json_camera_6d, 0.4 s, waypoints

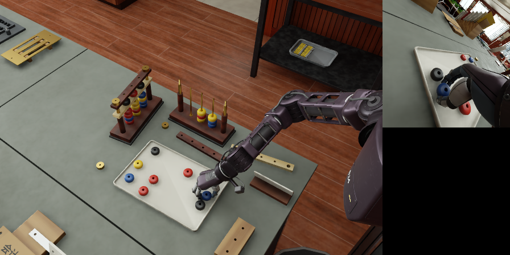R 52 227 1189, 1 66 75, -100 5 -2, 27, tips 12 19 104, 20 58 105, 6 60 105, -8 34 52, -17 33 47. Base. Camera 1061, -1 -66 -75
{"arm": {"position": [0.052, 0.227, 1.189], "rotation": [0.052, 0.747, -0.662, -0.999, 0.047, -0.025], "gripper": 0.027, "thumb": [0.012, 0.019, 0.104], "index": [0.020, 0.058, 0.105], "middle": [0.006, 0.060, 0.105], "ring": [-0.008, 0.034, 0.052], "little": [-0.017, 0.033, 0.047]}, "base": [0.000, 0.000, 0.000]}

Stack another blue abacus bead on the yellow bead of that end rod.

{"arm": {"position": [0.052, 0.215, 1.181], "rotation": [0.052, 0.747, -0.662, -0.999, 0.047, -0.025], "gripper": 0.012, "thumb": [0.013, 0.032, 0.101], "index": [0.019, 0.052, 0.103], "middle": [0.005, 0.054, 0.103], "ring": [-0.008, 0.034, 0.049], "little": [-0.017, 0.033, 0.045]}, "base": [0.000, 0.000, 0.000]}
